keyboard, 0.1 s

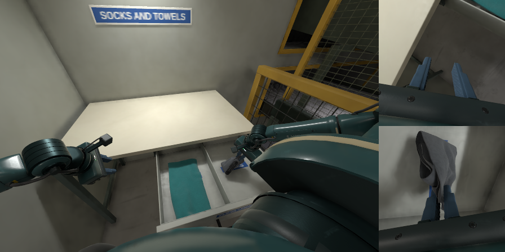R 260 532 416, -6 97 23, -55 -22 81, 8. L -290 396 273, 4 87 49, 53 40 -75, 38. Base. Head -35 38. Camera 1311, 0 62 79, 100 0 0

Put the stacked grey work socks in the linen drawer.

R> d5 f8 s7 i1 j1 x3
